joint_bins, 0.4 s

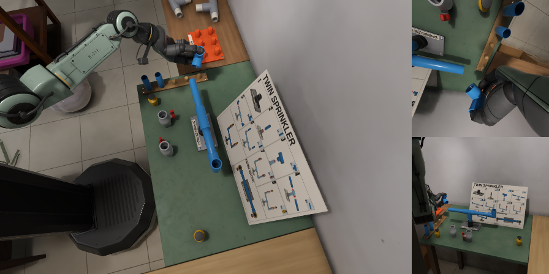R joints -35 20 71 -28 -53 -109, 707 269 192, 95 -25 -18, -7 39 -92, 46, tips 20 24 149, 30 88 150, 9 88 150, -14 51 68. Torso joints 840. Base. Camera 595 -270 821, 8 34 -94, 96 -28 -2

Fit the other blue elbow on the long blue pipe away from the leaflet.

129 113 133 133 148 71 69 128 128 128 128 128 128 128 128 128 128 128 128 128 128 128 128
